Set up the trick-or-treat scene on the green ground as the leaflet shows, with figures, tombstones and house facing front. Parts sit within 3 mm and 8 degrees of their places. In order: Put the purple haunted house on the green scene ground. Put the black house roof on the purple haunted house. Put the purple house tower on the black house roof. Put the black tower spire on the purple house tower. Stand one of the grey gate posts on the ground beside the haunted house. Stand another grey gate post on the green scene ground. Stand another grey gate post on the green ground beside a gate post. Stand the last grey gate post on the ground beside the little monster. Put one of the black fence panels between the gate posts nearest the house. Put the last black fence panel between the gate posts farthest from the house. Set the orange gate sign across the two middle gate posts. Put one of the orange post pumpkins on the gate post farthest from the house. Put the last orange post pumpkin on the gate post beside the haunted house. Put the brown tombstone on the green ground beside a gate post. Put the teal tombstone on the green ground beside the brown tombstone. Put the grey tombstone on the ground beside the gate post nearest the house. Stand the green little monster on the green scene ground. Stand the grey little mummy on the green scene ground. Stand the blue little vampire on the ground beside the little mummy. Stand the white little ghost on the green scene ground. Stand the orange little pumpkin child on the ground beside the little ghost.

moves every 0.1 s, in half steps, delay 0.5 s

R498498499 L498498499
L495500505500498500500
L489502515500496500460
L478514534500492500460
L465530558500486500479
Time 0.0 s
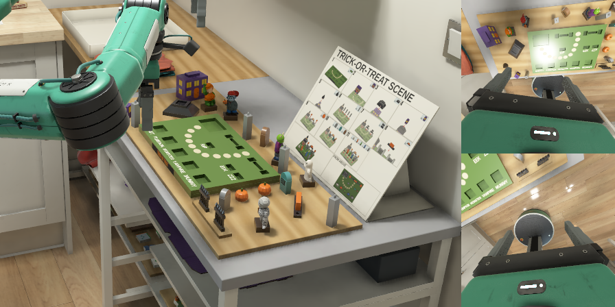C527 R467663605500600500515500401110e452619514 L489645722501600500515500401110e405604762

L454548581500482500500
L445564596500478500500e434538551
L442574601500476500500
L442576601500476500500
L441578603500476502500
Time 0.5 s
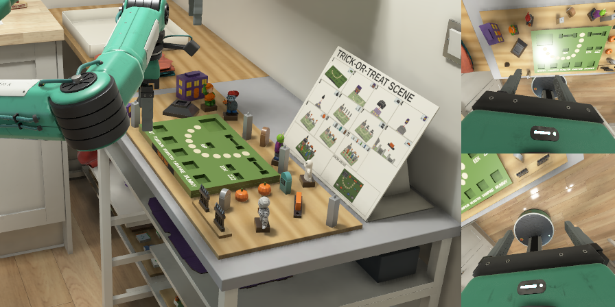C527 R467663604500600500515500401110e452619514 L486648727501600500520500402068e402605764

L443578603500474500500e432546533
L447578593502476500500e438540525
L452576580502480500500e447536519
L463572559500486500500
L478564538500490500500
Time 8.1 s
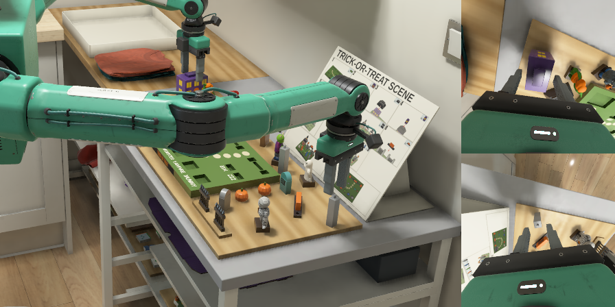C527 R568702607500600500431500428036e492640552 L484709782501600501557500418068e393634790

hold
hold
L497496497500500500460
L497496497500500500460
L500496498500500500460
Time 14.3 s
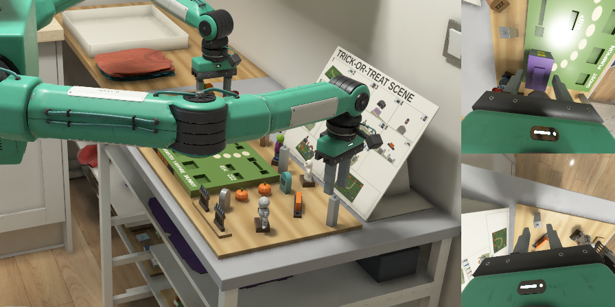C527 R568702607500600500431500428036e492640552 L501702723502600500409502459074e426627776

L438542575500434502500e428526526
L454550555500452502500
L472544529500472500500
L486528512500486500500
L496512501
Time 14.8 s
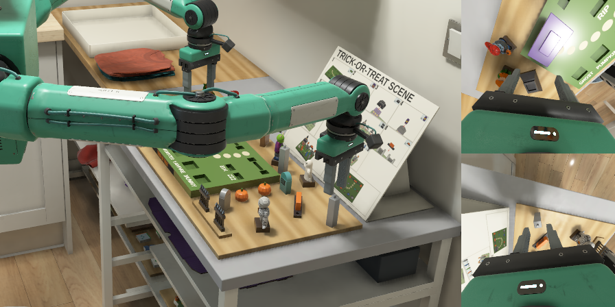C527 R568702607500600500431500428036e492640552 L489701738502600501436502423076e409628785

hold
hold
hold
hold
L497502497500502500500
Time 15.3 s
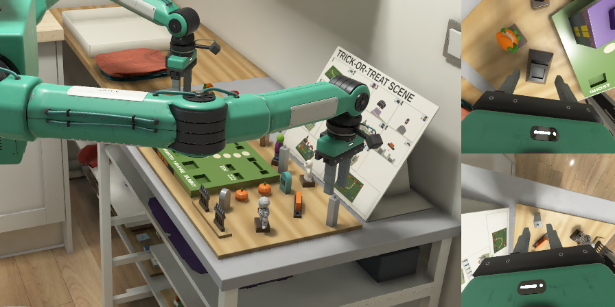C527 R568702607500600500431500428036e492640552 L479712751501600500470501404076e396634789

L497514497
L500526498
L500534498
L500538498
L498530499
L498518499
L498506499
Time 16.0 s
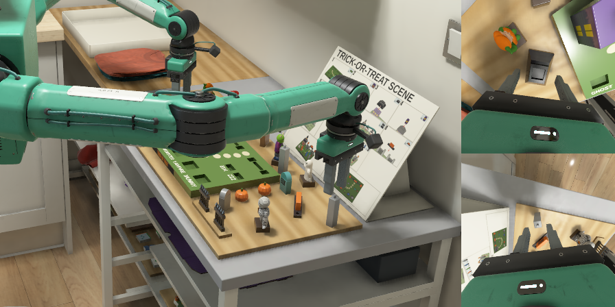C527 R568702607500600500431500428036e492640552 L478714751501600500470501405076e396634789

L500502498
hold
L498498499500500500460
L498496499500500500460
L498496499500500500460
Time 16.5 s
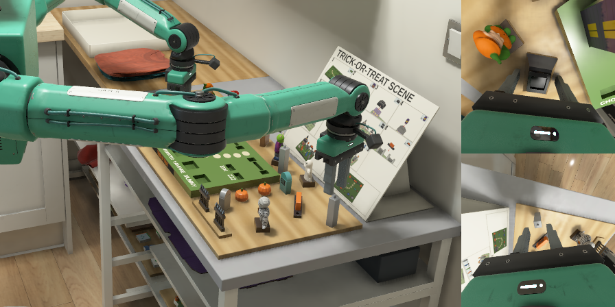C527 R568702607500600500431500428036e492640552 L478723751501600500470501405076e399637789

L500498498500500500460
L500498498500500500490
L499498496500500500490
L497498497500500500490
hold
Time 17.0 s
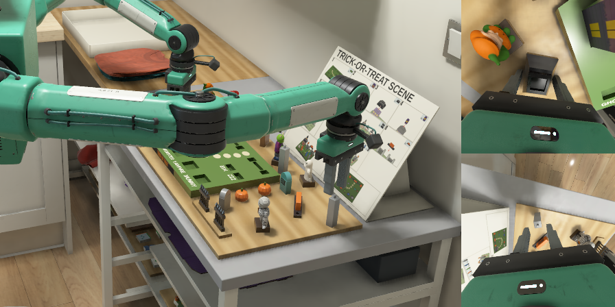C527 R568702607500600500431500428036e492640552 L478723751501600500470501405058e399637789

L498498499
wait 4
L500484498
L500466498
L500440498500502500500e496480499
Re500496508 L501418494500504500500
L512406481502514500500
L526408463502528500500
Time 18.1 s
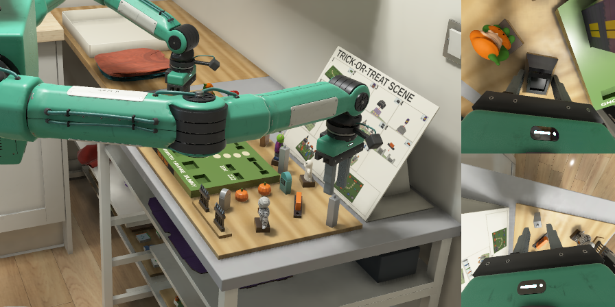C527 R568702607500600500431500428036e492640552 L478723751501600500470500405057e399637789

L543428440500548500500
L559448424500566500500
L567474412500574500500
L567490412500572500500
L554496425500560500500
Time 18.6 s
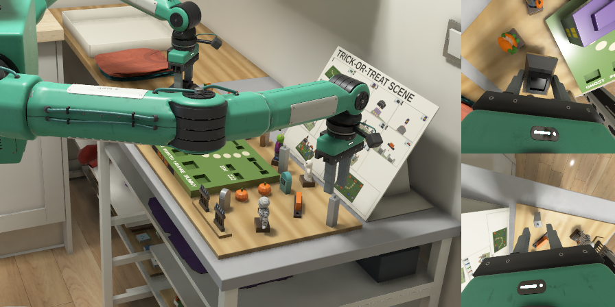C527 R568702607500600500431500428036e492639553 L480705748501600501463501407057e397631789

L538498445500546498500e563492464
L521504468500528498500
L507508488
L501506496500502498500
hold
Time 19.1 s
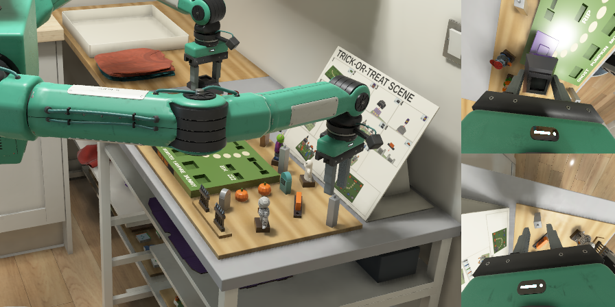C527 R568702607500600500431500428036e492640553 L496696728501600500417501444057e418626781

hold
hold
L498500500
L498504500
L498506500
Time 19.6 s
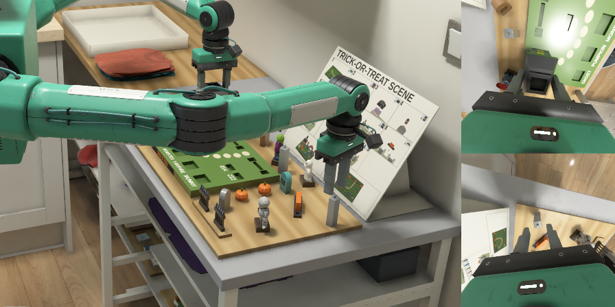C527 R568702607500600500431500428036e492640552 L501698722502600500409501460057e426625776

L498506499
L498506499
L498506499
L498506499
L498508499
L498508499
L498506499
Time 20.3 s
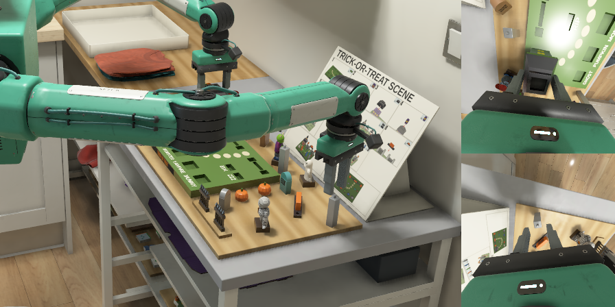C527 R568702607500600500431500428036e492640552 L501699722502600500409501459057e426626776

L500504498
L500502498
L498502499500500502510
hold
hold
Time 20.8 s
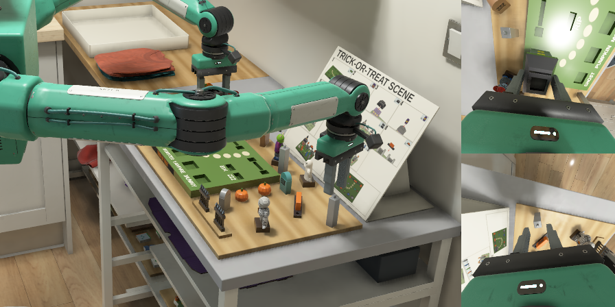C527 R568702607500600500431500428036e492640552 L501702722502600500409501459057e426627776

hold
hold
hold
L498484500
L498468500
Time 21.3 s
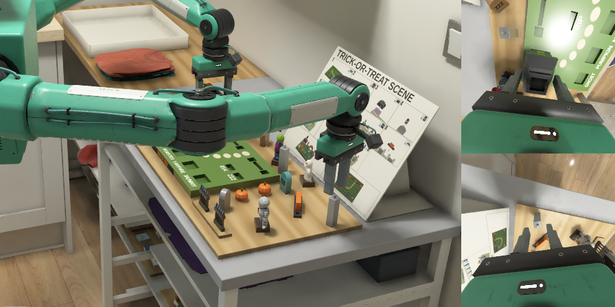C527 R568702607500600500431500428036e492640552 L501703722501600500409501459067e427627776

L496452499
L489444499500498500500e492476500
L472456505500490500500
L450476512500480500477
L421490523500470500500
L402496530500462500500
L388498532500458500500e403518540
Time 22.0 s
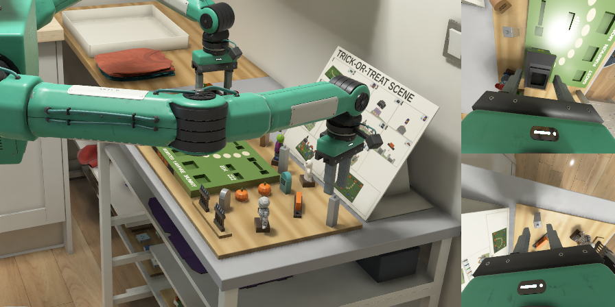C527 R568702607500600500431500428036e492640552 L500697723501600500409501459067e426626776

L384500533500456500500e394522536
L382506533500456500500e386536532
L382518533500456500500e383546525
L386536532500458502500
L394552530500460502500
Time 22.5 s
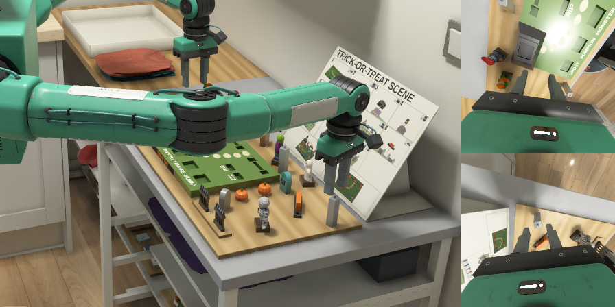C527 R568702607500600500431500428036e492640552 L485692727501600500419501441044e411625784

L415562523500466502500
L438560515500476500500
L463544507500486500500
L484526502
L496512499
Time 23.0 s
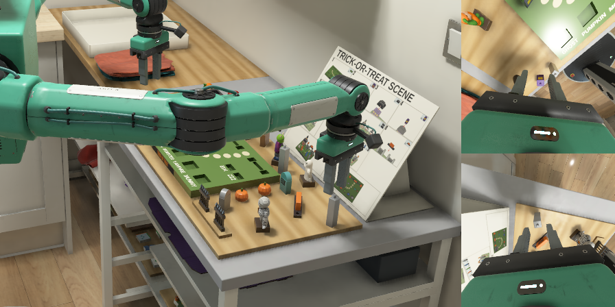C527 R568702607500600500431500428036e492640553 L455696737502600500449501414044e379635792

hold
L498498499
hold
hold
L500500498
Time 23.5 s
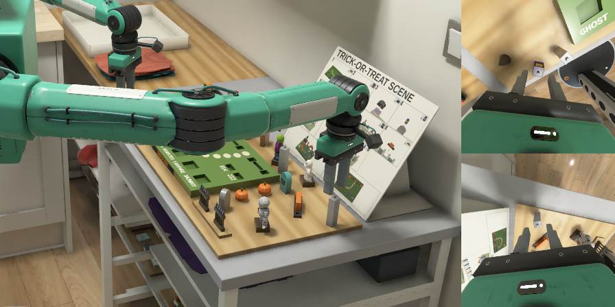C527 R568702607500600500431500428036e492640553 L441709741502600500466501406044e362643791

L500504498500502502500
L498514499
L498524499
L498534499
L498538499
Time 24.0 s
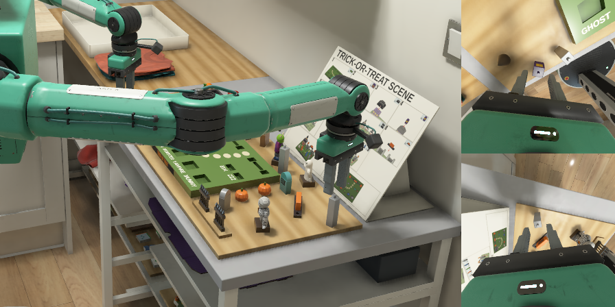C527 R568702607500600500431500428036e492640553 L440710741502600500466501406044e362643791

L497530497
L500518498
L500508498
hold
hold
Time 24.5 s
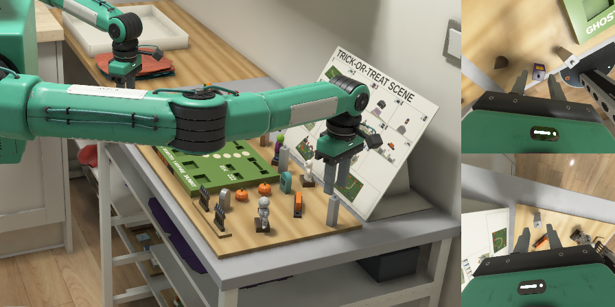C527 R568702607500600500431500428036e492640553 L441715741501600500465501406044e364643791

L498498499500500500460
L498498499500502500460
L500498498500500500468
hold
hold
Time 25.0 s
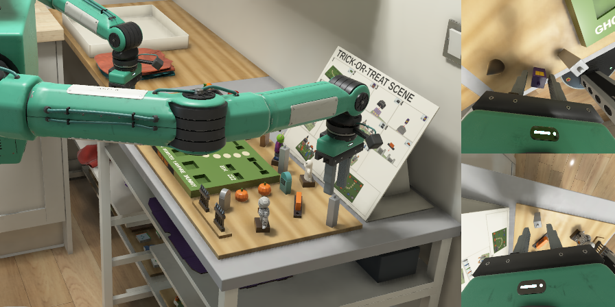C527 R568702607500600500431500428036e492640553 L441720741501600500465501406044e365643792

hold
L498486499
L500472498
L507448494500498500500
L517428492500494500500
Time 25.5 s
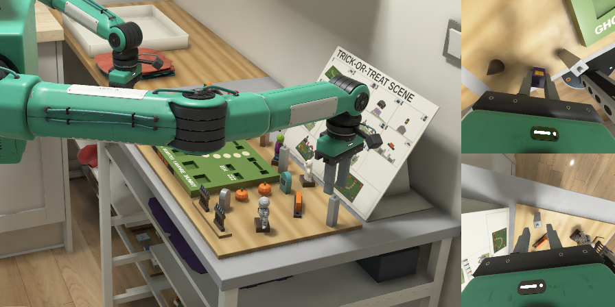C527 R568702607500600500431500428036e492640553 L441720741501600500465500406025e365643792

L537414485500486500500
L561410479500478500500
L584410473500470500500
L599416467500464500500
L606434464502460500500e625440482
